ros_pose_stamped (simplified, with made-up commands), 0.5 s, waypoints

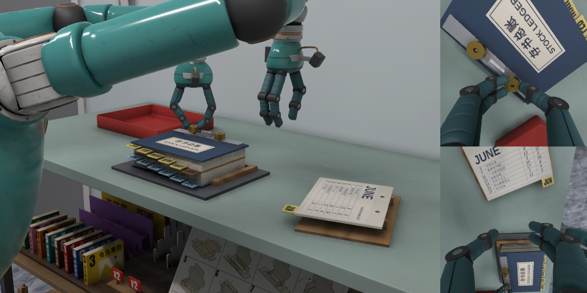R 511 -366 169, 0 0 -100, -100 -2 0, 50, tips 0 -34 146, 12 33 147, -12 33 147. L 545 -85 102, 0 1 -100, -70 71 0, 16, tips 0 17 146, 12 -16 147, -12 -17 146. Base. Camera -365 -964 406, 72 63 -28, 66 -75 1
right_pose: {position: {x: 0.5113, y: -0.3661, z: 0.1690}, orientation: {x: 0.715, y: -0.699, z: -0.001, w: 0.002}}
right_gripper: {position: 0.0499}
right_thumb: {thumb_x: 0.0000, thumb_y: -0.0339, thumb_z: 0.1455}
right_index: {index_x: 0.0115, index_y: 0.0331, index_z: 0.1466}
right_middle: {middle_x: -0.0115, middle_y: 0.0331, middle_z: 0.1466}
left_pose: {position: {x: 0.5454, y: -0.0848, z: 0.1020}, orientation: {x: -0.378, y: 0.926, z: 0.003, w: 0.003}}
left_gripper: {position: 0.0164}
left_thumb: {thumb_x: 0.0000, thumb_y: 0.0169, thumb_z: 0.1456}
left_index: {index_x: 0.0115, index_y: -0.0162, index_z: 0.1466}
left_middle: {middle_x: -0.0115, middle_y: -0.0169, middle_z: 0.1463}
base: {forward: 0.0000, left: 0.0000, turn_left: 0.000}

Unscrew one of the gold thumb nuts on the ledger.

right_pose: {position: {x: 0.5119, y: -0.3652, z: 0.1685}, orientation: {x: 0.715, y: -0.699, z: -0.001, w: 0.002}}
right_gripper: {position: 0.0498}
right_thumb: {thumb_x: 0.0000, thumb_y: -0.0339, thumb_z: 0.1456}
right_index: {index_x: 0.0115, index_y: 0.0326, index_z: 0.1469}
right_middle: {middle_x: -0.0115, middle_y: 0.0326, middle_z: 0.1469}
left_pose: {position: {x: 0.5439, y: -0.0862, z: 0.0980}, orientation: {x: -0.806, y: 0.593, z: 0.002, w: 0.002}}
left_gripper: {position: 0.0014}
left_thumb: {thumb_x: 0.0000, thumb_y: 0.0091, thumb_z: 0.1421}
left_index: {index_x: 0.0115, index_y: -0.0109, index_z: 0.1452}
left_middle: {middle_x: -0.0115, middle_y: -0.0119, middle_z: 0.1444}
base: {forward: -0.0001, left: -0.0001, turn_left: 0.000}
